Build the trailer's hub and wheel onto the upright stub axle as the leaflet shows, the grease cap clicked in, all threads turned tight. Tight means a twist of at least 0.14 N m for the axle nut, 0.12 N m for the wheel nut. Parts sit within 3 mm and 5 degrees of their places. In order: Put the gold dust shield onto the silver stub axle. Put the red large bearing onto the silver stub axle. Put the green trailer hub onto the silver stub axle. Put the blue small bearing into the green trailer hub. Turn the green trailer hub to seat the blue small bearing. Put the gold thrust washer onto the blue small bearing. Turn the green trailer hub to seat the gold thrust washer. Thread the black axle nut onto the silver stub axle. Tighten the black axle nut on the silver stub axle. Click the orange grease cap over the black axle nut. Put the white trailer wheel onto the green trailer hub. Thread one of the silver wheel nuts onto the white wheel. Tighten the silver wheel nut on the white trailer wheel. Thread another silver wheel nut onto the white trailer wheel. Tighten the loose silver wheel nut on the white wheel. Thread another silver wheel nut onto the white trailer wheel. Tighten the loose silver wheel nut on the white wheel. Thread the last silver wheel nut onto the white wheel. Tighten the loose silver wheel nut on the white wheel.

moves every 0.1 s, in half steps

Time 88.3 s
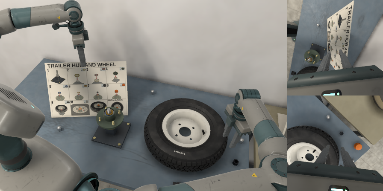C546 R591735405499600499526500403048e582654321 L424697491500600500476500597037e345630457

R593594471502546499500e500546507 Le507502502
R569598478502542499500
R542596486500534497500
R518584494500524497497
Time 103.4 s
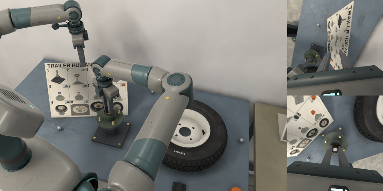C546 R457730444500600500569499428023e525648395 L423697491500600499476500597037e345631457

R502498496501524502500
R502498496500570500500
R500498497500612500500e496488501
R500498497500636500500
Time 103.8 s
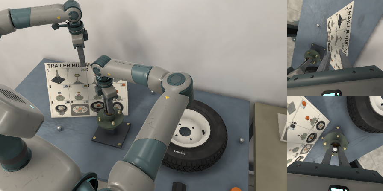C546 R457730444500600500553500415023e525647395 L423697491500600499476500597037e345631457

R500498497502644499500
R500498497502648499500
R500498497500648500500
R500498497500648500500
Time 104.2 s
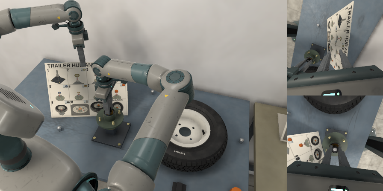C546 R457730444500600500475500403023e524645395 L424697491500600499476500597037e345630457

R500498497500648500500
R500500497500650500500e490482503
R502500499499650498500
R502500499499650498500
